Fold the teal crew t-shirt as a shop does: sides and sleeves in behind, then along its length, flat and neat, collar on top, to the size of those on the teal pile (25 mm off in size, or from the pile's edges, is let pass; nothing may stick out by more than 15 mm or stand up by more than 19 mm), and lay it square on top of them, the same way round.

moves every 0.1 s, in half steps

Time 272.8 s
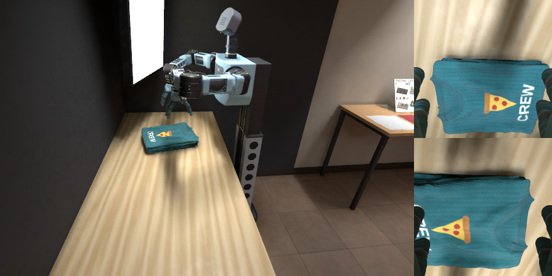C529 R449638614500600500593500537112t519434631i519566631m481566631r481433631e482574682 L470628543500600500407500462112t518566631i519434631m481434631r481567631e492566470

hold
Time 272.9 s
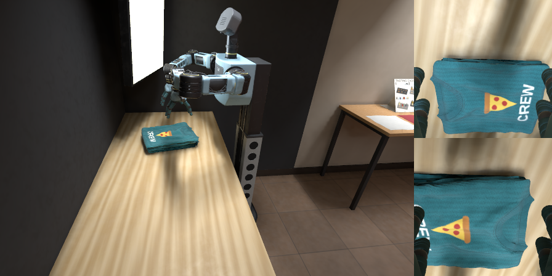C529 R449638614500600500593500537112t519434631i519566631m481566631r481433631e482574682 L470628543500600500407500462112t518566631i519434631m481434631r481567631e492566470

done
